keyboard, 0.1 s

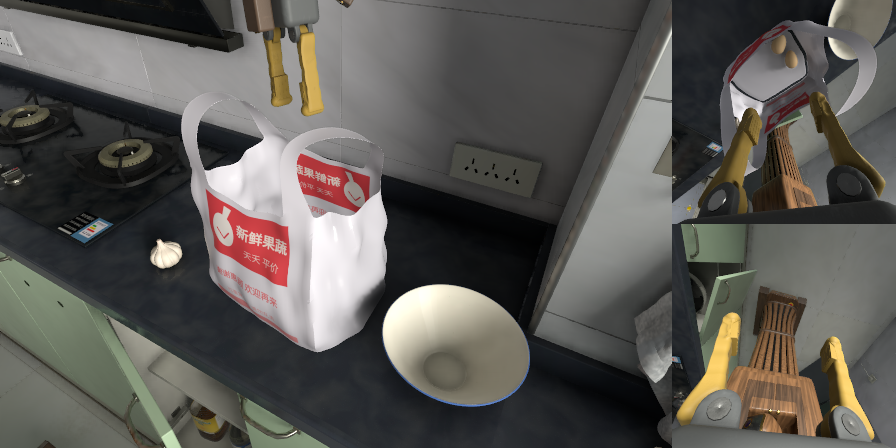R -325 260 67, 0 100 0, -50 0 -87, 100. L -54 228 545, 9 98 -17, 59 -18 -78, 62. Camera 560, 0 63 78, 100 0 0

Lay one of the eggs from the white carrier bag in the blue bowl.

R> f10 L> f10
